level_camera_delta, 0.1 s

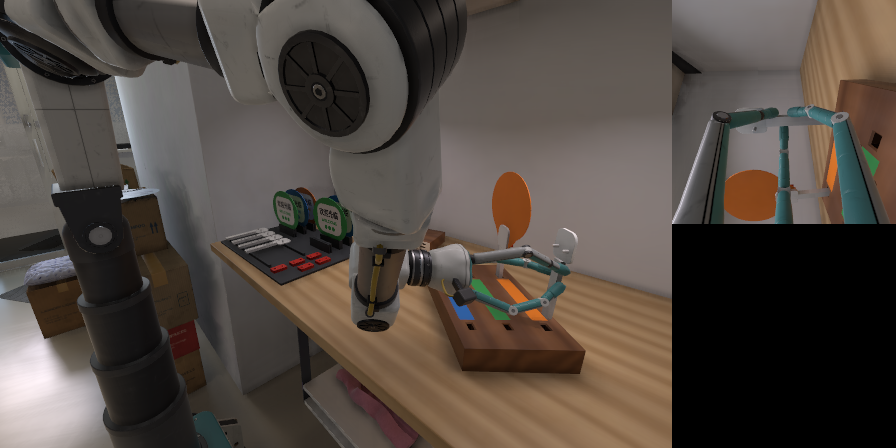R 341 246 443, 99 8 -6, -4 86 52, 19, tips 0 -16 199, 13 5 199, -15 9 199. Base. Camera 1209, -1 31 95, 100 4 0

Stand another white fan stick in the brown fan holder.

R500500500500500500497t500500499i498501500m504498499 B500500500
